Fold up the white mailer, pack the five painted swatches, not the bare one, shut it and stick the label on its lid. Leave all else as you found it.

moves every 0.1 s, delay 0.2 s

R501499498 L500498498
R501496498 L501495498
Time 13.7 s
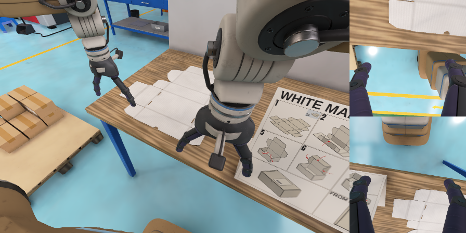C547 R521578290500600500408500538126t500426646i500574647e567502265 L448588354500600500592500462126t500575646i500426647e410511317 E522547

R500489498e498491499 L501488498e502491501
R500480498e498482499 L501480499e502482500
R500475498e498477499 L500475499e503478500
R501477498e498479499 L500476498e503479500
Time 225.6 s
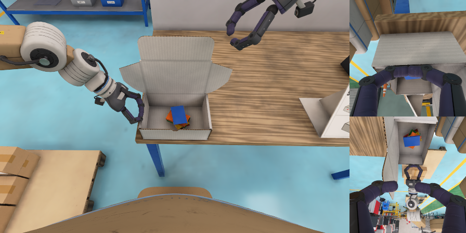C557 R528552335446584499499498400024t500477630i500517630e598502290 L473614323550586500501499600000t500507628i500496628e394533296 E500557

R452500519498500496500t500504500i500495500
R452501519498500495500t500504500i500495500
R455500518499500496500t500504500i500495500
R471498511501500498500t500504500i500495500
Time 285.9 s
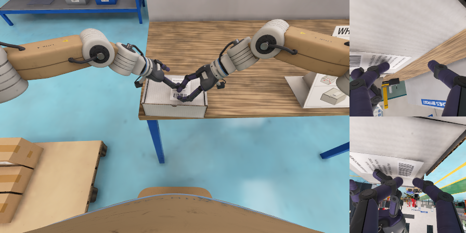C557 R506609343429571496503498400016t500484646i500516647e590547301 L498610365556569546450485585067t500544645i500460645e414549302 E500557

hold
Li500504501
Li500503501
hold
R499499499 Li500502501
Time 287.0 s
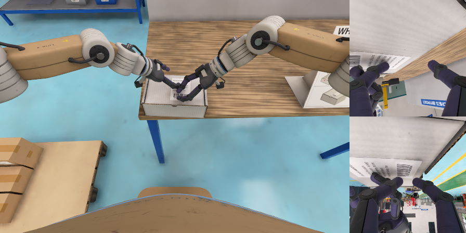C557 R506609342429571495503497400016t500484646i500516647e589547302 L498610365556569546450484585068t500544645i500459645e414549302 E500557

L492489500i500499501
R500498502 L485479498
R502497507 L473472495i500499499
R502498507 L464472492i500499499
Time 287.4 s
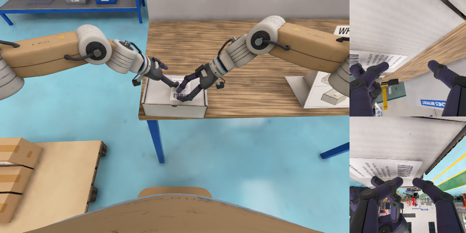C558 R506609343429570495503496400016t500484646i500516647e588546301 L493604364554570547450483585069t500544645i500458646e411546301 E500557

R501499505 L460475491
R500501501 L459478491
R501502499 L458479491
R501503498 L467484492e477489487
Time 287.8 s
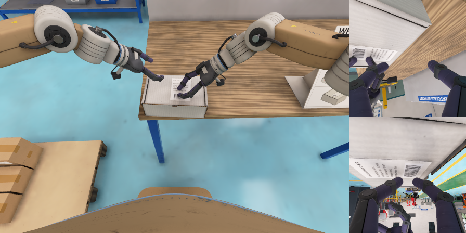C558 R507610345429571495503496400016t500484646i500516647e586546302 L476594361554570547449482584070t500544645i500457645e396541296 E500557

R501504499 L484491496
R501505499
R501505498
R501506497 L501498499
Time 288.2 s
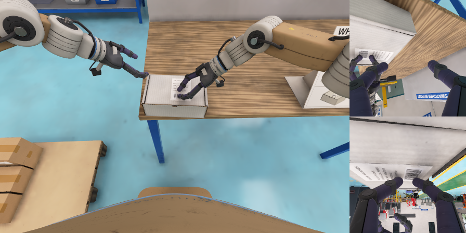C558 R507611346429570495503497400015t500485646i500516647e586547302 L470591360554570547450483585070t500544645i500457645e390538292 E500557

Rt500498501
hold
Rt500497501
hold
Rt500496502
hold
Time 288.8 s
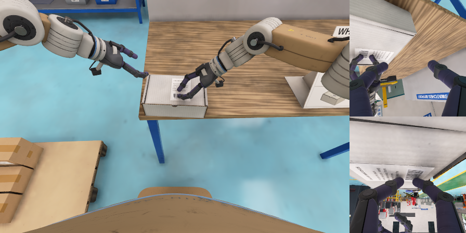C558 R507612346429570496503498400014t500485645i500516646e586547302 L470591360554570547450483585070t500544645i500457645e390538292 E500557

R504497496t500482502i500514500 L498497495t500512501i500488501
R509484493t500468501i500525500 L492495489t500514501i500485501
R518472488t500467499i500525500 L488492483t500512501i500487501
R529467478t500484499 L486491479
R536468472t500499500 L485491478t500502500
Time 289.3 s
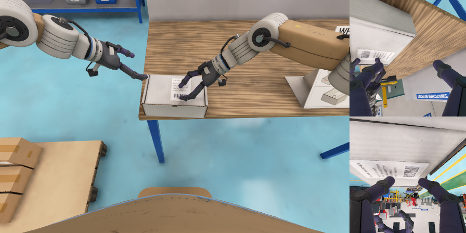C558 R510606343429571496503497400062t500457647i500535647e592544300 L467590356554570547449483584095t500556646i500444647e386537289 E500557

R538469471 L485491478
R537470472 L484492478
R538470471t500502500 L484492478
R529476477 L488493484
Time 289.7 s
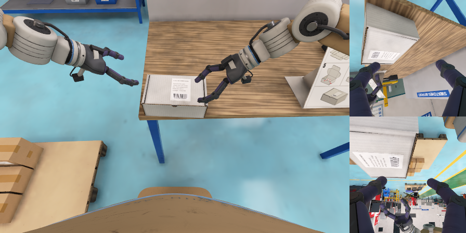C558 R526593332429571497502497400071t500455647i500543647e611539292 L459587347554570547449482584099t500558646i500442647e377536282 E500557

R514487488 L494496492
R503497497
hold
hold
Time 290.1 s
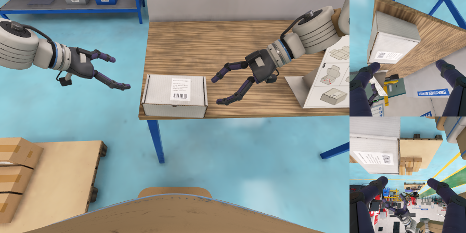C557 R533587327429571496503497400070t500457646i500543647e618537287 L456585343554570547450483585099t500558646i500442647e374535279 E500557

hold
hold
hold
hold
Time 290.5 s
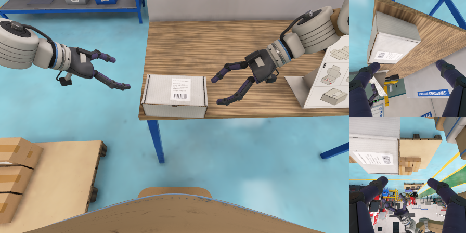C558 R533587327429571495503497400070t500457646i500543647e618537287 L456585343554570547450483585099t500558646i500442647e374535278 E500557

hold
hold
hold
hold
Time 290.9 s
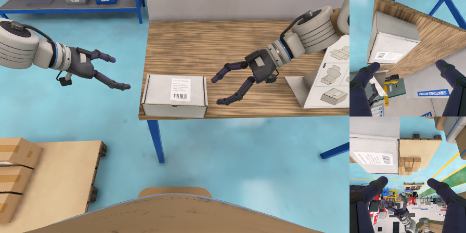C558 R533587327429571495503496400070t500457646i500543647e618537287 L456585343554570547450483585099t500558646i500442647e374535278 E500557

hold
hold
hold
hold
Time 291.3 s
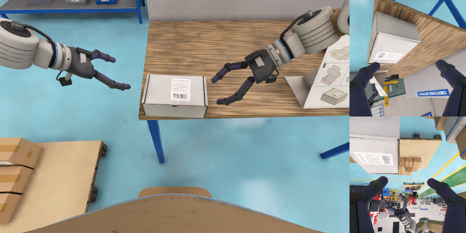C558 R533587327429571495503496400070t500457646i500543647e618537287 L456585343554570547450483585099t500558646i500442647e374535278 E500557

done
